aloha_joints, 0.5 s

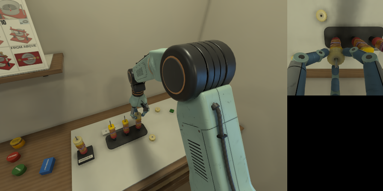R joints 2 23 96 1 56 -63, 505 -17 174, 0 1 -100, 50 87 1, 37, tips 0 -24 147, 23 14 146, -25 15 146. Torso joints 309. Base. Camera 47 172 695, 71 -35 -61, -44 -90 0
[0.037, 0.403, 1.676, 0.011, 0.970, -1.092, 0.26, 0.000, -0.024, 0.147, 0.023, 0.014, 0.146, -0.025, 0.015, 0.146, 0.309, 0.000, 0.000, 0.000]

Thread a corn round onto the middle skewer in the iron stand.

[0.086, 0.378, 1.543, 0.015, 1.129, -1.142, 0.48, 0.000, -0.042, 0.146, 0.037, 0.021, 0.146, -0.037, 0.021, 0.146, 0.309, 0.000, 0.000, 0.000]
